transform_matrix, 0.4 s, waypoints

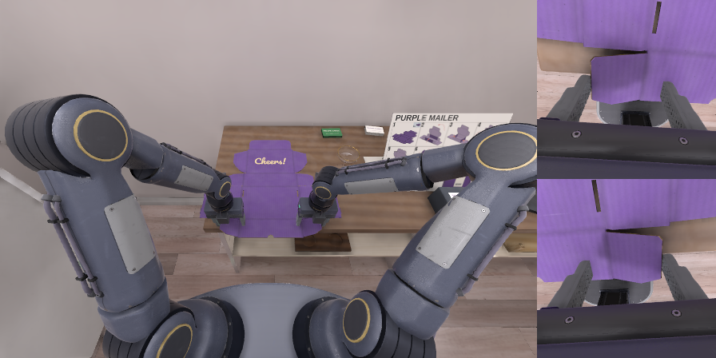R 378 -146 845, -1 5 -100, 0 -100 -5, 76. L 378 129 845, 0 -5 -100, 0 -100 5, 76. Base. Head 0 52. Camera 47 -1 1511, 61 0 -79, 0 -100 0
right matrix: 1.000 0.003 -0.006 0.378 0.003 -0.999 0.048 -0.146 -0.005 -0.048 -0.999 0.845; gripper: 0.076
left matrix: 1.000 0.001 0.004 0.378 0.001 -0.999 -0.050 0.129 0.003 0.050 -0.999 0.845; gripper: 0.076
base: 0.000 0.000 0.000
head: 0.000 0.908

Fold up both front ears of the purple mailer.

right matrix: 1.000 0.007 -0.004 0.378 0.007 -0.998 0.066 -0.155 -0.004 -0.066 -0.998 0.817; gripper: 0.075
left matrix: 1.000 -0.001 0.005 0.379 -0.001 -0.998 -0.066 0.139 0.005 0.066 -0.998 0.817; gripper: 0.075
head: -0.002 0.908
